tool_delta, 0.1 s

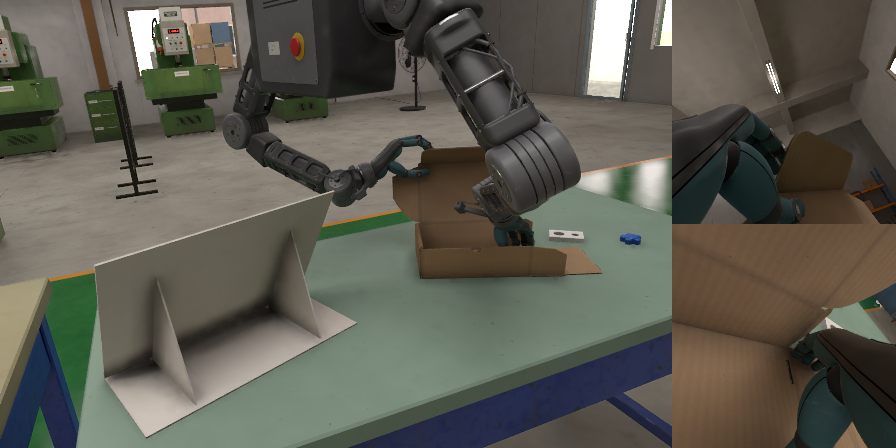R 377 515 1071, 7 100 -6, 61 0 79, 96, tips 15 -23 116, 20 121 115, 3 121 114, -13 120 113. L 204 289 1190, 96 26 7, -25 96 -16, 37, tips 15 -21 124, 21 -74 126, 4 -72 125, -13 -72 122. Base. Camera 521, -2 35 94, 100 7 0

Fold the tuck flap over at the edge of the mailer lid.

R500493516504500499500t499512506i500491504m501498502r500500500 L500504477501499483487t500493498i501504499m500501499r500500500 B500500500
